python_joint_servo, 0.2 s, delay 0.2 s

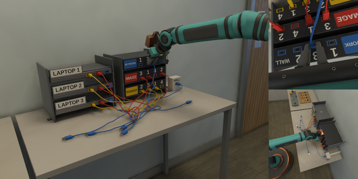R joints -16 3 95 -9 33 12, 833 197 227, 74 12 -66, -16 99 0, 16. Camera -329 789 471, 88 -37 -30, -40 -92 -5
arm.servo_j([-0.274, 0.056, 1.659, -0.157, 0.580, 0.205])
arm.gripper.move(0.016)

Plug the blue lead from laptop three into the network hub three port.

arm.servo_j([-0.271, 0.085, 1.630, -0.152, 0.577, 0.199])
arm.gripper.move(0.000)
